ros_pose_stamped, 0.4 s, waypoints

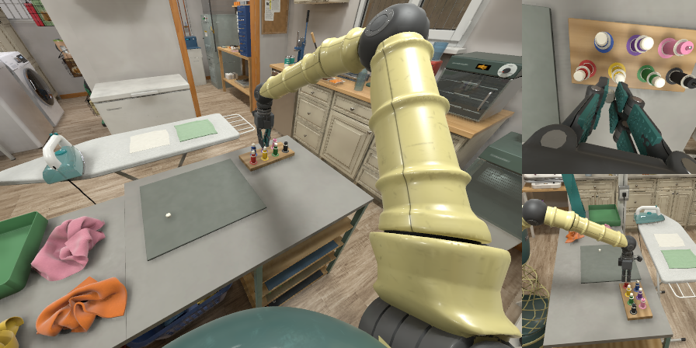R 880 -344 142, 0 0 -100, -4 -100 0, 13. Base. Camera 129 -32 625, 71 -28 -65, -37 -93 0
pose: {position: {x: 0.8803, y: -0.3439, z: 0.1416}, orientation: {x: -1.000, y: 0.022, z: 0.001, w: 0.001}}
gripper: {position: 0.0133}
base: {forward: 0.0000, left: 0.0000, turn_left: 0.000}

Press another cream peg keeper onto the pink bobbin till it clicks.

pose: {position: {x: 0.9460, y: -0.4191, z: 0.1450}, orientation: {x: -1.000, y: 0.022, z: -0.003, w: -0.001}}
gripper: {position: 0.0000}
